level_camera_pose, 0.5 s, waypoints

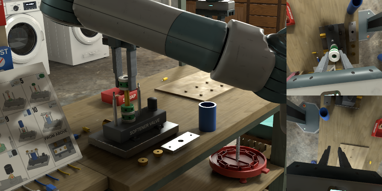R 237 312 1388, 0 100 0, -73 0 69, 32. L -67 354 1138, 0 100 0, 74 0 -68, 43. Base. Camera 538, -1 32 95, 100 4 0
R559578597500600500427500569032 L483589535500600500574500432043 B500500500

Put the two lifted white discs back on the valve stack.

L483600535500600500574500432033
